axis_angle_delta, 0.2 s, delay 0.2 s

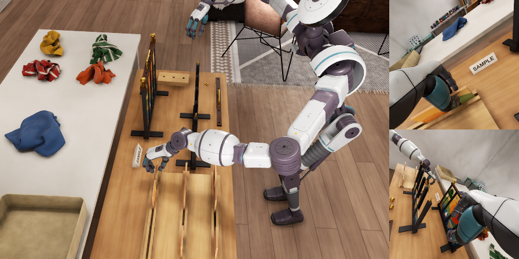R 619 -381 436, 12 11 -99, 73 67 17, 41, tips 21 27 153, 30 88 155, 6 88 154. L 873 290 107, 3 -1 -100, -99 14 -3, 16, tips 21 -41 153, 30 -77 154, 6 -77 154. Base. Camera 884 1495 1453, -11 -73 -67, -99 11 4

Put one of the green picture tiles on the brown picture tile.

right position: 0.0 0.0 0.0; gripper: 4.1; thumb: 0.0 0.0 0.0; index: 0.0 0.0 0.0; middle: 0.0 0.0 0.1
left position: 0.0 0.0 -1.1; rotation: 0.28 -0.93 0.23 0.2; gripper: 1.9; thumb: 0.0 0.2 0.1; index: 0.0 0.0 0.0; middle: 0.0 -0.1 0.0
base: 0.0 0.0 0.0
